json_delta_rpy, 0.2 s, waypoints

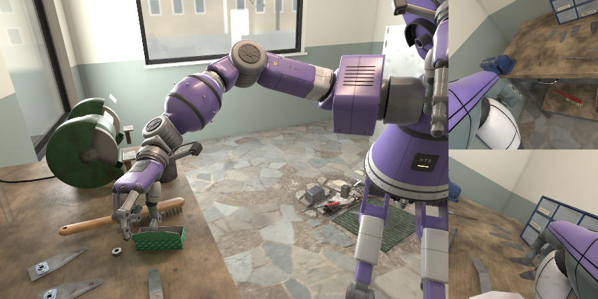R 623 -490 977, 45 21 -87, 87 12 48, 40, tips 15 9 116, 15 84 116, 6 43 75, -10 40 66. L 414 -70 1164, 0 0 -100, -100 0 0, 96, tips 15 12 123, 21 -106 124, 4 -106 125, -13 -107 122. Camera 907 -164 1291, -82 -43 -37, -45 89 -6

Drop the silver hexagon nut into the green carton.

{"right": {"position": {"x": 7.9, "y": 3.7, "z": -6.0}, "rotation": {"roll": 0.0, "pitch": -0.1, "yaw": 0.0}, "thumb": {"thumb_x": -0.1, "thumb_y": -0.1, "thumb_z": 0.0}, "index": {"index_x": -0.1, "index_y": 0.2, "index_z": 0.0}, "middle": {"middle_x": 0.4, "middle_y": -0.2, "middle_z": 0.0}, "ring": {"ring_x": 0.0, "ring_y": 0.0, "ring_z": -0.1}}, "left": {"position": {"x": -0.3, "y": -0.4, "z": 0.3}, "rotation": {"roll": 0.1, "pitch": 0.1, "yaw": 0.0}}}
